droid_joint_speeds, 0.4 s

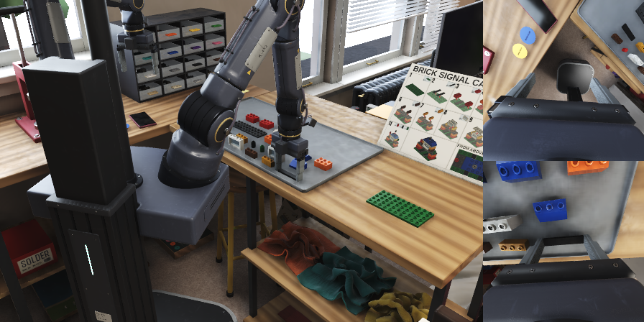R joints 19 28 -19 127 -28 16 23, 297 -366 19, 0 0 -100, -53 -85 0, 79. L joints -20 17 -9 98 -18 71 19, 433 186 269, 0 0 -100, 0 -100 0, 110. Torso joints 529. Base. Camera -863 -586 700, 84 27 -48, 29 -96 -3

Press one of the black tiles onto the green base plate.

[0.00, -0.05, 0.01, 0.00, 0.01, 0.05, -0.02, 0.37, 0.00, 0.00, 0.00, 0.00, 0.00, 0.00, 0.00, 0.00, 0.000, 0.000, 0.000, 0.000]
